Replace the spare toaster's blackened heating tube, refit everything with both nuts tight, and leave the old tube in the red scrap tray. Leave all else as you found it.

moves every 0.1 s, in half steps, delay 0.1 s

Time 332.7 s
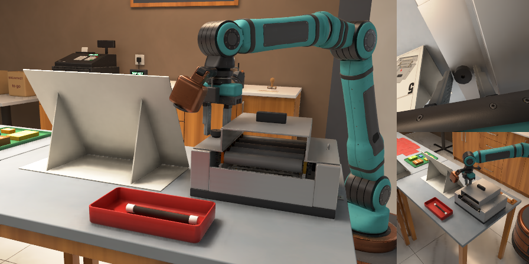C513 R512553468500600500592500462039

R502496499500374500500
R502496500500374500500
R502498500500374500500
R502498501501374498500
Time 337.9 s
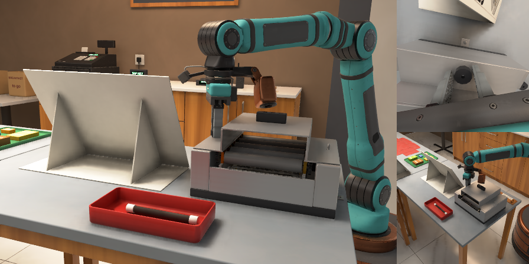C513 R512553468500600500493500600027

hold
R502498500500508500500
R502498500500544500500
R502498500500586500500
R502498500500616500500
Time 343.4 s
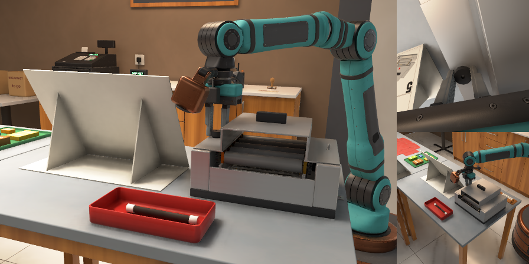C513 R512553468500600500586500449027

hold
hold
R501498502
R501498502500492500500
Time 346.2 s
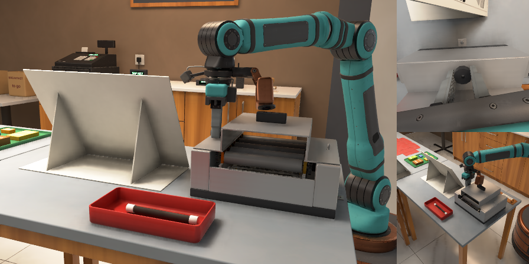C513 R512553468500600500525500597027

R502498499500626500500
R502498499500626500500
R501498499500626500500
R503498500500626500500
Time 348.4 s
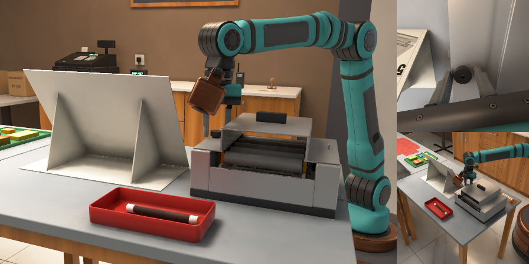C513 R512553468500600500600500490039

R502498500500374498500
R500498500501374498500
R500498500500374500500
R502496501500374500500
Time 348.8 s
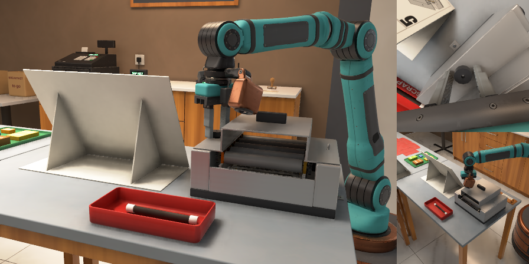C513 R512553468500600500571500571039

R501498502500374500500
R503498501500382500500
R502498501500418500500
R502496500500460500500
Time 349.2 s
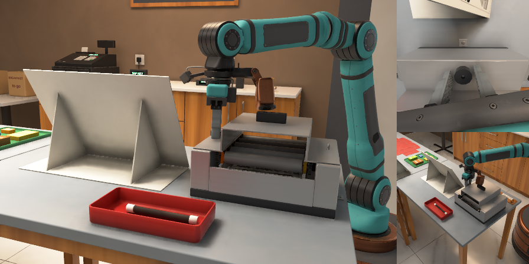C513 R512553468500600500502500600039

hold
R502498500500500500461
hold
hold
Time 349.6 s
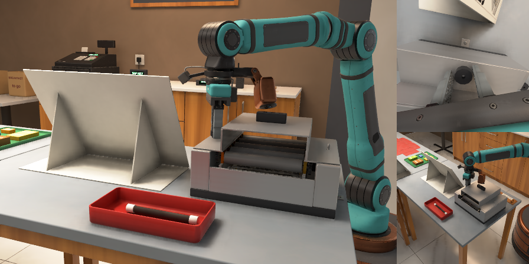C513 R512553468500600500493500600035

hold
R502498500500508500500
R502498500500544500500
R502498500500586500500
R502498500500616500500
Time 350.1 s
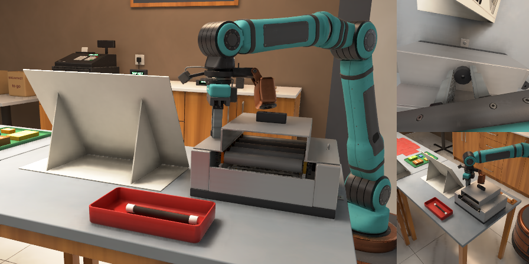C513 R512553468500600500500500600027

R502498500500624500500
R502498499500626500500
R502498499500626500500
R501498499500626500500
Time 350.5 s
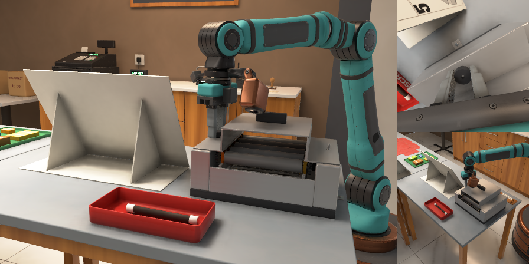C513 R512553468500600500560500580027

R503498500500626500500
R503498499500626500500
R502498499500626500500
R502498500500626500500
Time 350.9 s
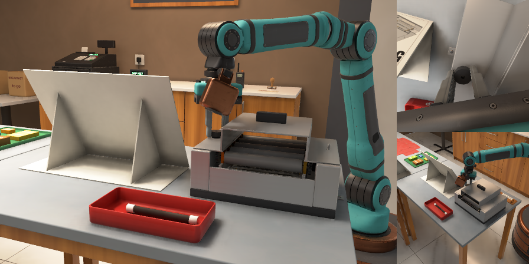C513 R512553468500600500600500504027

R502498500498618500500
R500498500498582501500
R500498500498540501512
hold
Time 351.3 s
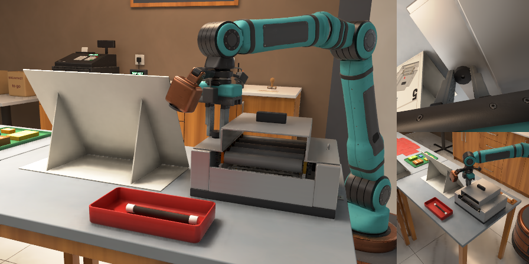C513 R512553468500600500578500438027

hold
R503496500
R503496500500492500500
R503496500500456500500
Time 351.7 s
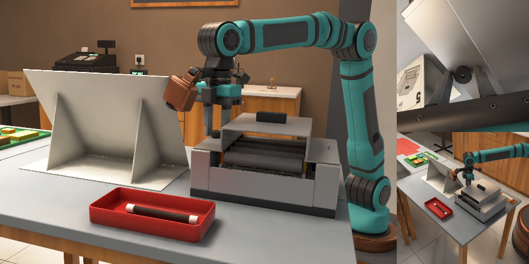C513 R512553468500600500576500435039

R501498502500414500500
R501498502500384500500
R503498501500376500500
R502496499500374500500
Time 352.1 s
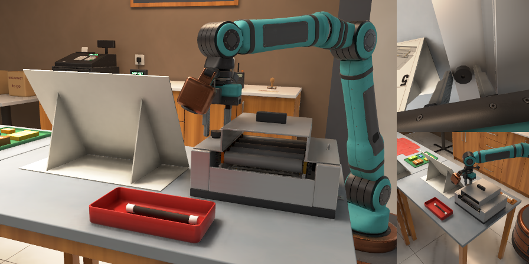C513 R512553468500600500598500480039

R502496500500374500500
R502496500500374500500
R502498501500374500500
R502498501500374500500
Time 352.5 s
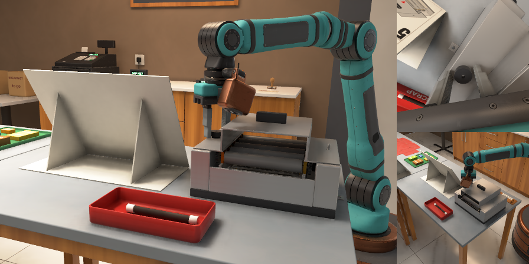C513 R512553468500600500583500555039

R502498501500374500500
R501498502500374500500
R503496501500380500500
R502496501500418500500
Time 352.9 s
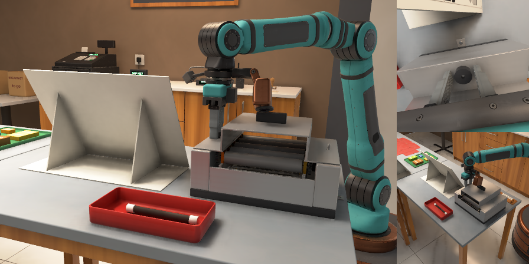C513 R512553468500600500519500598039

R502496502502460500500
hold
R502498500500500500461
hold
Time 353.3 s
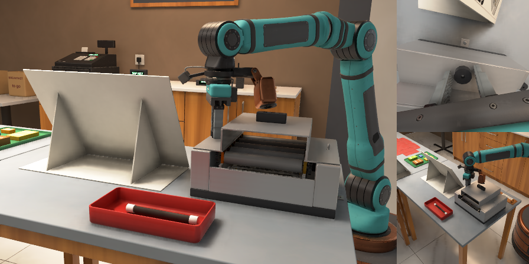C513 R512553468500600500492500600039

R502498500500500500500
hold
R502498500500508500500
R502498500500544500500
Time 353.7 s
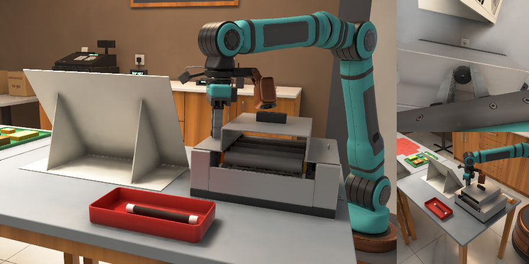C513 R512553468500600500493500600027

R502498500500586500500
R502498500500616500500
R502498500500624500500
R502498499500626500500
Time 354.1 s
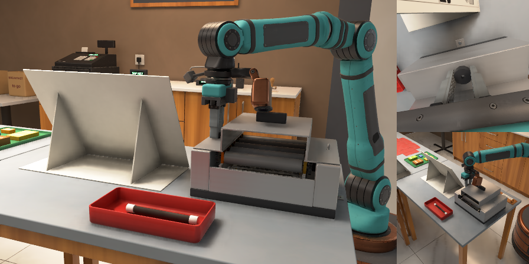C513 R512553468500600500543500590027

R502498499500626500500
R501498499500626500500
R502498501500626500500
R502498501500626500500
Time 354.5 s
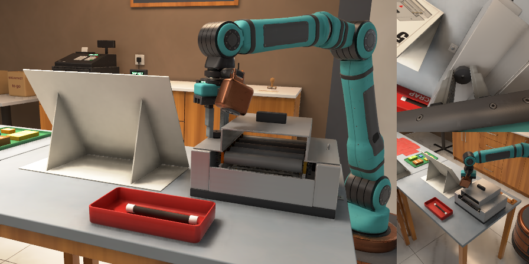C513 R512553468500600500594500534027

R502498500500626500500
R502498500500626500500
R502498500500618500500
R502498499500582500500
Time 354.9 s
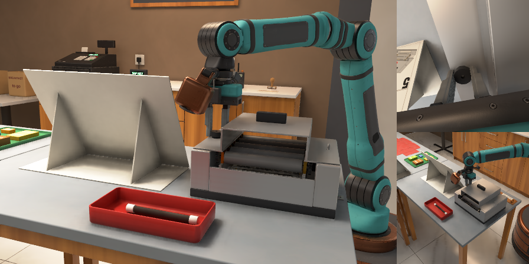C513 R512553468500600500590500457027

R502498499498542501512
hold
hold
R501496502
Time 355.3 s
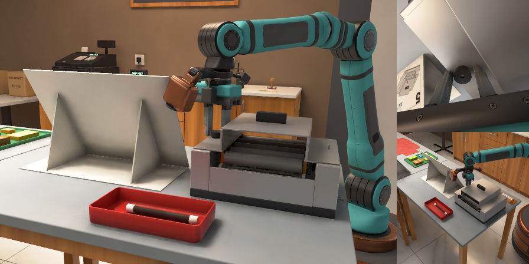C513 R512553468500600500575500434039

hold
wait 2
R503498500500456500500
R503498500500412500500
R503498500500378500500
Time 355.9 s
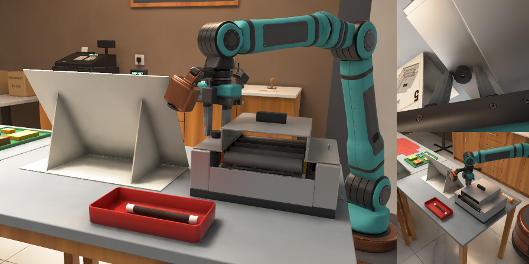C513 R512553468500600500583500445039

R501496502500374500500
R501496502500374500500
R502496502500374500500
R502498500500374500500
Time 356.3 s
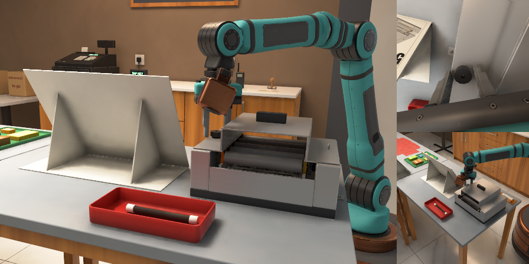C513 R512553468500600500598500520039

R502498501500374500500
R502498501500374500500
R502498501500374500500
R501496502500374500500
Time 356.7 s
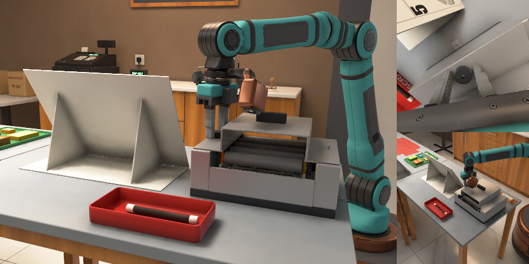C513 R512553468500600500555500583039

R503496501500382500500
R502498499500418500500
R502498500502460500500
hold
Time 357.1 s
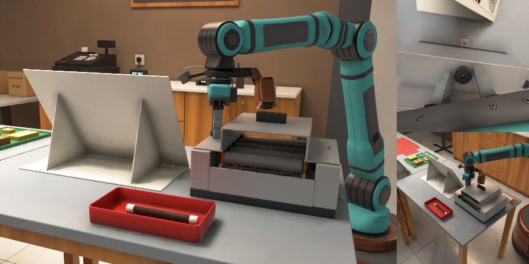C513 R512553468500600499494501600039

R502498500500500500461
hold
hold
R502496500
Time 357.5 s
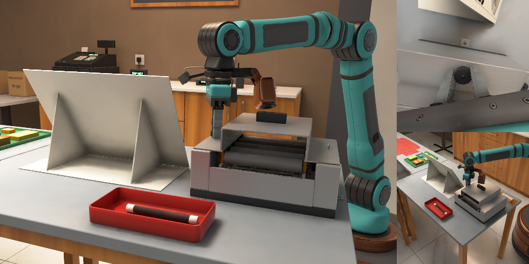C513 R512553468500600500493500600027

R502496500500508500500
R502496500500544500500
R502496500500588500500
R502496500500620500500
R502496500500630500500
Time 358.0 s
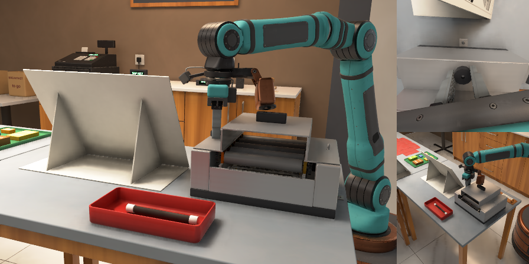C513 R512553468500600500514500599027

R502496499500630500500
R502496499500632500500
R502496499498634501500
R501496498499626502500
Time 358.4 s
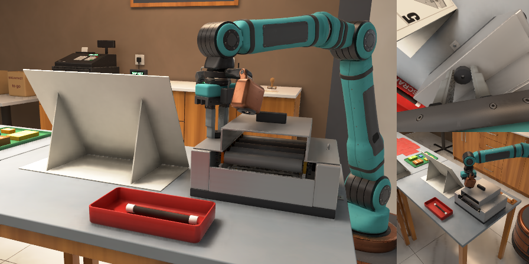C513 R512553468501600500573499568029

R502498501499588502500
hold
hold
hold
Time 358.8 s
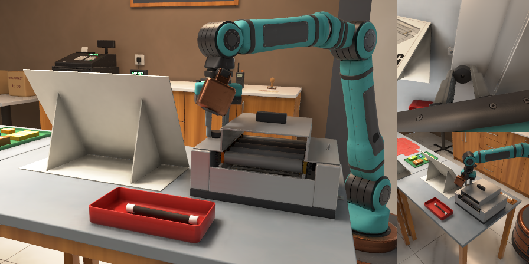C513 R512553468500600500600500507028

R502498502500504500512
hold
hold
hold
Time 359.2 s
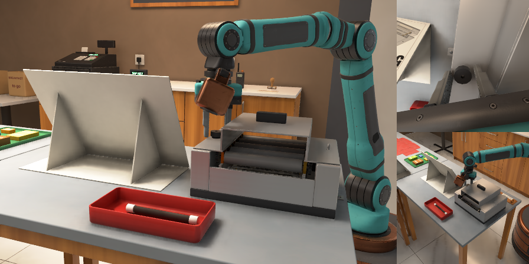C513 R512553468500600500600500506039

hold
hold
R502470500
R504442502500498500503
R515410517500488502500
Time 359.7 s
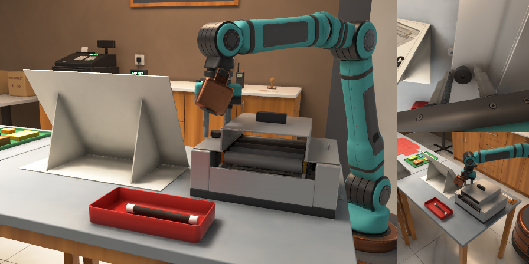C513 R512553468500600500600500505039

R530404538500474500500
R552420564500456500500
R567448582500442500500
R576480594500434500500
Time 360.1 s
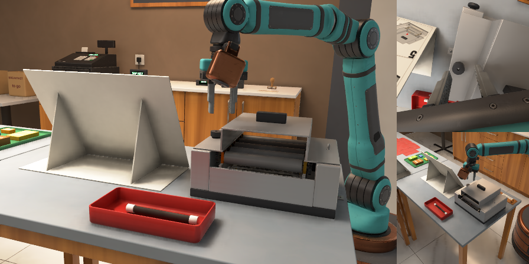C513 R516537473500600500598500519042

R580498598500432500500
R578516599501432498500
R579526598500432500500
R576540594500434500500
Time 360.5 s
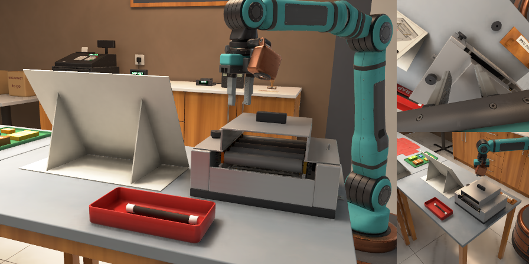C513 R530536490500600500582500557042

R572552588502438501500
R564570580503444500500
R554586567502452499500
R541602550502466499500
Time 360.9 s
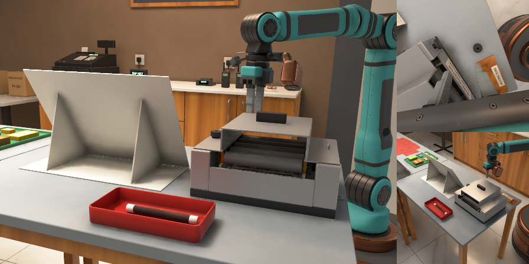C513 R542545506499600500554501584042

R528608535502478499500
R517598518502488499500
R508578509
R503546503
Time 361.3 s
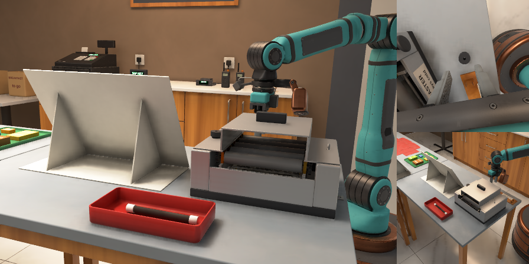C513 R548562513500600500539500592042

hold
hold
hold
R501514502
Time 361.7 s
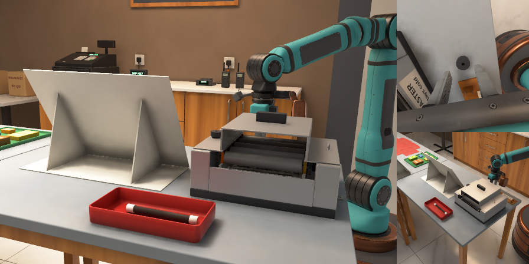C513 R548570514500600500538500593042

R499530503
R499544503
R499544503
R501538502
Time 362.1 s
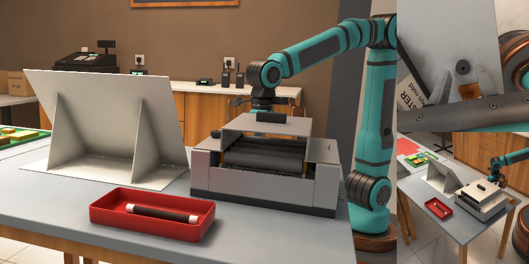C513 R548575514500600500538499593042

R501530502
R501516502
R503506501
hold
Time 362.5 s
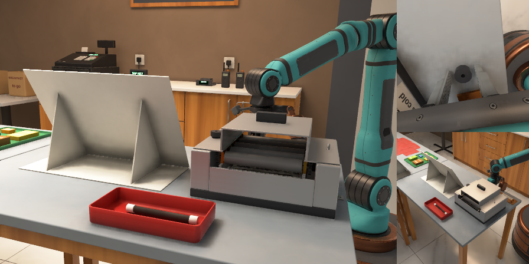C513 R548581514500600501538499593042

R502498499498498501460
R500498500498498501460
R500498500500500500471
R503498501
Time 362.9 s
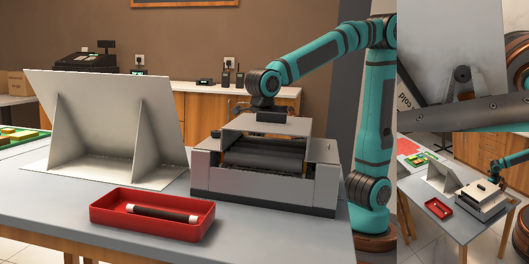C513 R548581514500600500537500593029

hold
hold
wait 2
R502474499
R502448499
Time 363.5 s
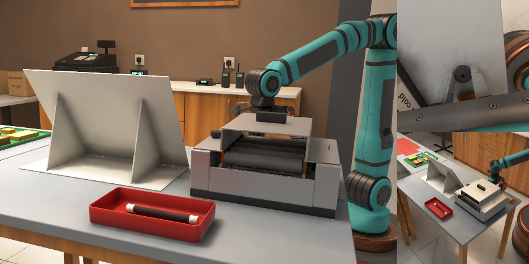C513 R548581514500600500537500593029

R503410497498498501500
R505388491500494500500
R510374481500490500500
R514372469500484500500
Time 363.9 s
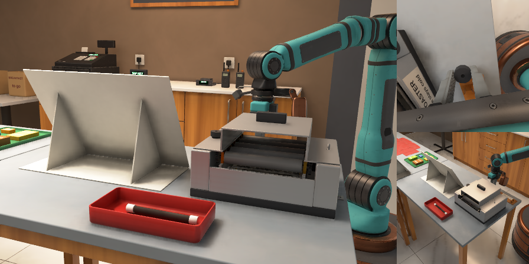C513 R548566513500600500536500593029

R521378452500478500500
R528388435500470500500
R535406414500460500500
R541424399500452500500
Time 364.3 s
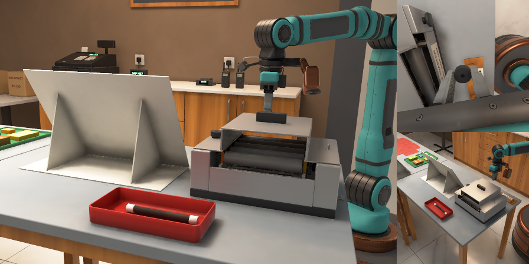C513 R552545504500600500522500598029

R546446388500446500500
R550464380500442500500
R551480377500442500500
R553492373500440498500
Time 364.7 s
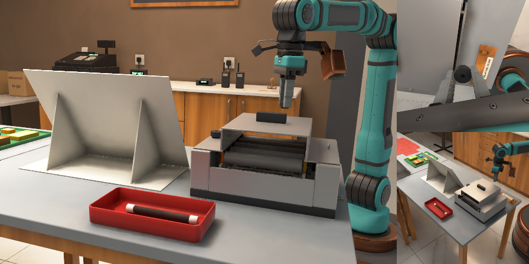C513 R560535484499600500489499599029

R553500375498440498500
R552502375498440500500
R551504376498440499500
R549508380498442499500
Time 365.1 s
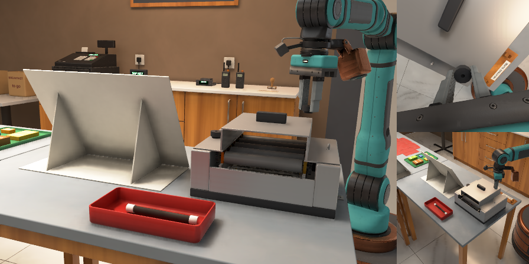C513 R567535465500600501458499591029

R538522407498456499500
R525534441498472499500
R512528476
hold
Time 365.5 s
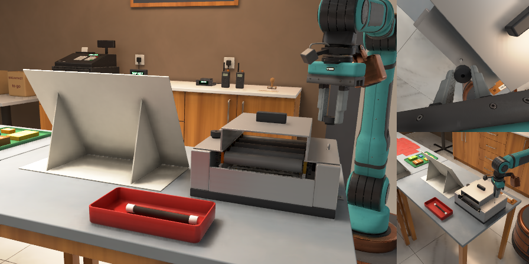C513 R575539446500600500433500574029

R500502500500498500500
hold
hold
R500512503
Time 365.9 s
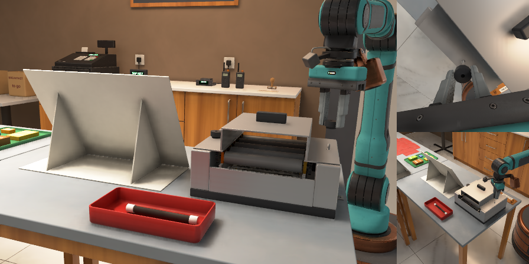C513 R575541446500600500432500573029

R502526504
R502538504
R502538504
R501532501
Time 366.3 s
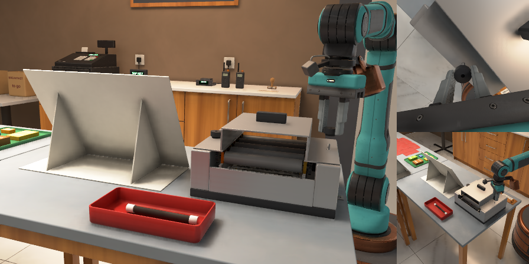C513 R575545446500600500432500573029

R501524501
R501516501
R500512503
R500508503
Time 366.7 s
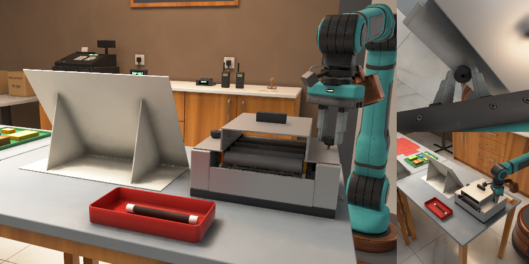C513 R575550446500600500432500573029

hold
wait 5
R499496504
hold
hold
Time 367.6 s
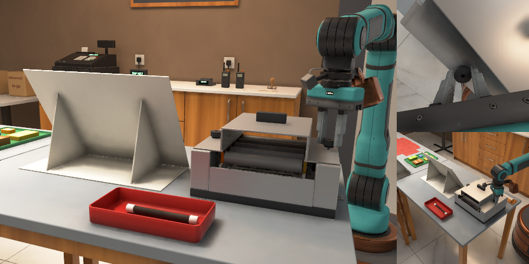C513 R575551446500600500432500573029

hold
R500502503
R500506503
R500508503
R500506503500508500500
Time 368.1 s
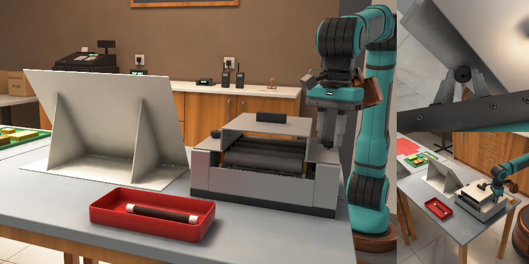C513 R575552446500600500432500573029

R500504503500544500500
R500504503500586500500
R499504504500616500500
R500504504500626500500
